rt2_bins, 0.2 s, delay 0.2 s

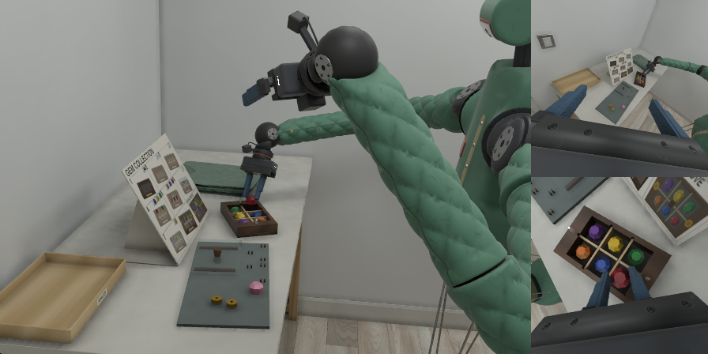R 733 -406 76, 18 47 -87, 93 -36 0, 33. L 572 467 568, 50 -76 -41, -83 -56 2, 110. Base. Camera 477 1511 758, 10 -95 -30, -99 -12 3

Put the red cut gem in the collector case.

0 128 128 119 128 128 128 202 128 128 128 128 128 128 0 128 128 128
